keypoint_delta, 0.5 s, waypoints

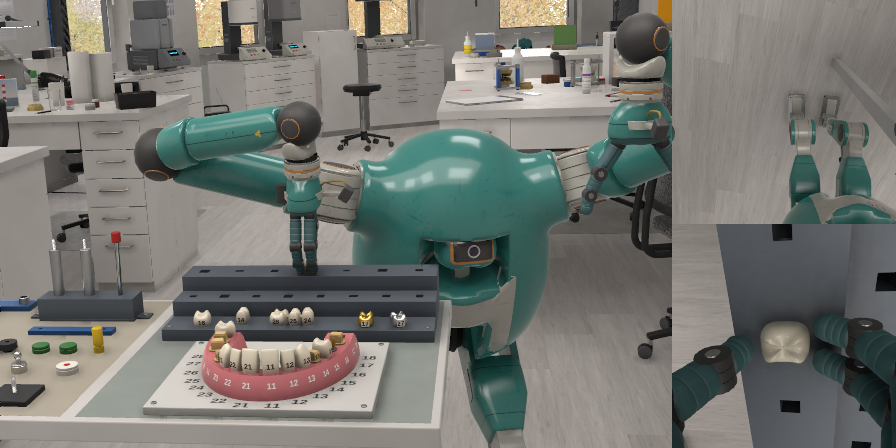R -64 419 1586, 1 99 12, -14 12 -98, 34, tips 0 -26 146, 12 25 147, -12 25 147. L 426 302 1382, 0 100 0, -100 0 -3, 126, tips 0 75 145, 12 -74 147, -12 -74 147. Base. Camera 510, -1 22 97, 100 4 0

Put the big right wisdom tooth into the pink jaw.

R500502500498501489502499511t500506500i500495500m500495500 L500500500 B500500500
